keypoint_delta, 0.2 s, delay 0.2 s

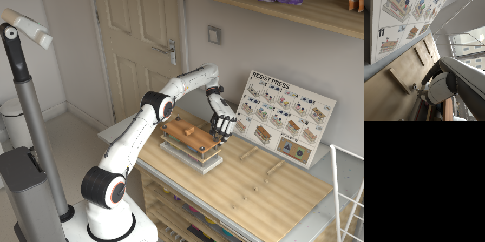R 92 1125 1511, -35 86 -37, 74 0 -68, 6, tips 22 47 177, 22 87 178, 9 62 105, -14 57 94, -31 55 84. Base. Camera 1185, -3 56 83, 100 5 0

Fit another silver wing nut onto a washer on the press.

R499502500505500499498500505t500500500i499500500m500499500r500500500l500500500 B500500500
